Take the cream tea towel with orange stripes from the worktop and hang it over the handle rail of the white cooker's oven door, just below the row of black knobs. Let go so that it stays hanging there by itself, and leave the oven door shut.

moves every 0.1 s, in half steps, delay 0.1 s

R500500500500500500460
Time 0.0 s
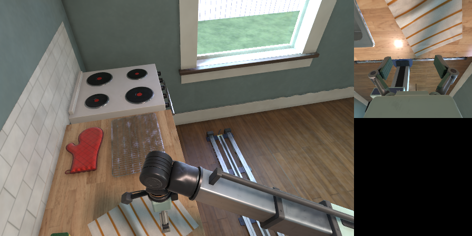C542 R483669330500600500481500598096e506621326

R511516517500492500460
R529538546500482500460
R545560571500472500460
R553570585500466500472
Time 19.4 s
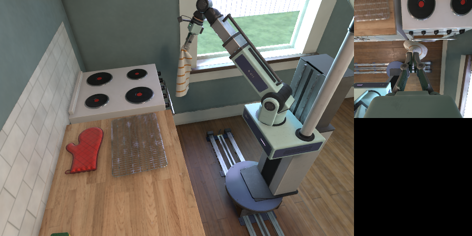C542 R508635554459591492481500598002e546599546

hold
hold
hold
hold
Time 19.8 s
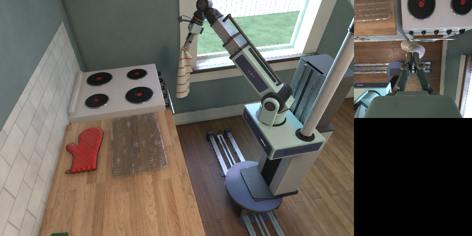C542 R508635554459591492481500598002e546599546

hold
hold
hold
hold
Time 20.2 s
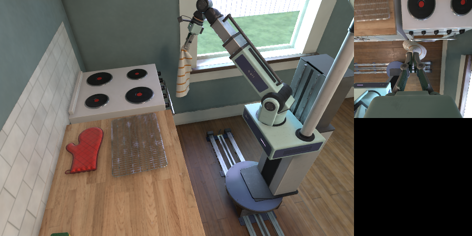C542 R508635554459591492481500598002e546599546

hold
hold
hold
hold
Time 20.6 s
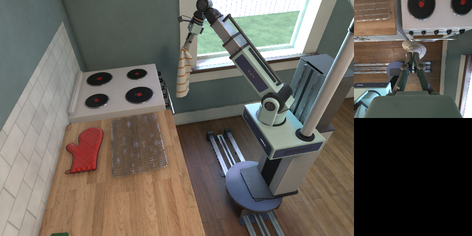C542 R508635554459591492481500598002e546599546

hold
hold
hold
hold
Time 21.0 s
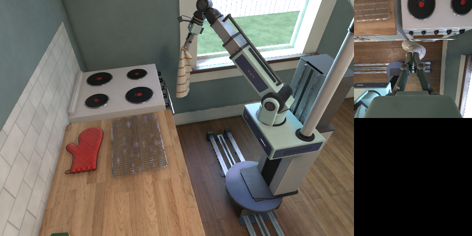C542 R508635554459591492481500598002e546599546

hold
hold
hold
hold
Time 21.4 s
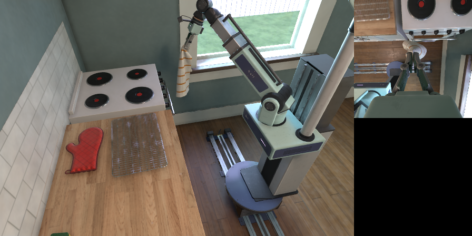C542 R508635554459591492481500598002e546599546

hold
hold
hold
hold
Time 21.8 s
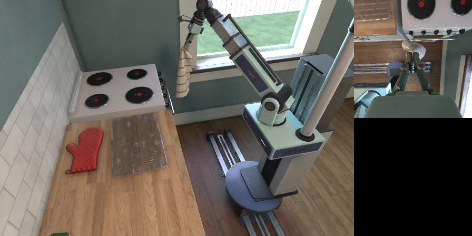C542 R508635554459591492481500598002e546599546

hold
hold
hold
hold
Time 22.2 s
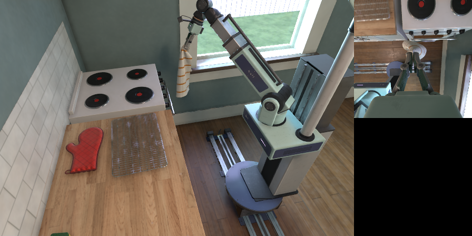C542 R508635554459591492481500598002e546599546

hold
hold
hold
hold
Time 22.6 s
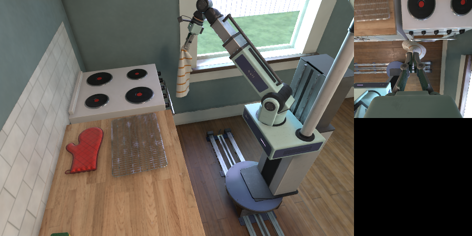C542 R508635554459591492481500598002e546599546

hold
hold
hold
hold
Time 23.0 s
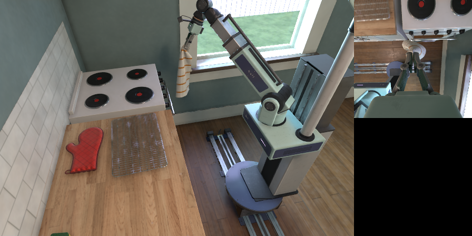C542 R508635554459591492481500598002e546599546

hold
hold
hold
hold
hold
